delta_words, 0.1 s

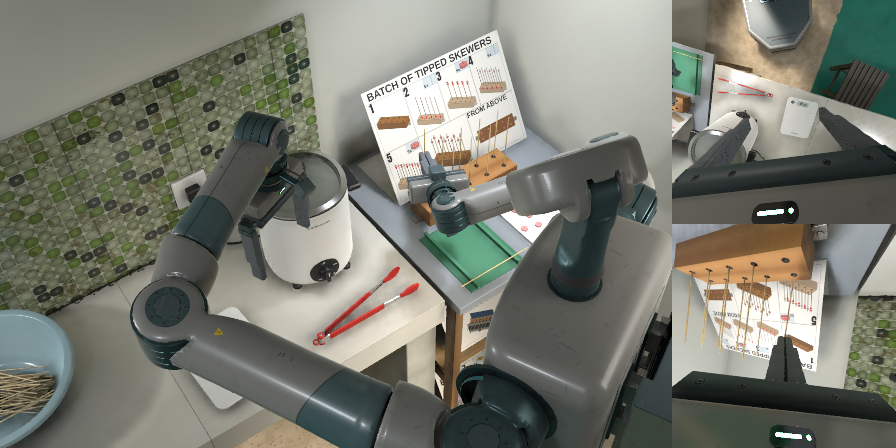R 107 1343 1429, -13 27 95, -99 -1 -14, 1. L -182 1107 971, 0 100 0, -53 0 -85, 128. Base. Camera 1518, -6 74 68, 100 8 0

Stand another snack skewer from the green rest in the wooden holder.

R down 4 away 1 tipaway 1 ccw 1 close 1 L right 0 tipaway 0 B500500500
